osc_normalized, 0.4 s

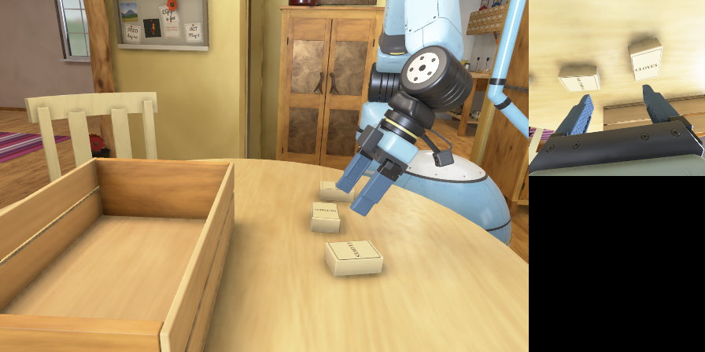R 331 668 859, 48 9 -87, -19 98 0, 84. Camera 411 1231 1091, 13 -93 -35, -99 -14 3

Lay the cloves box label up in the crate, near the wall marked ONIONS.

[-0.009, 0.361, -0.207, 0.019, -0.096, 0.061, -0.79]
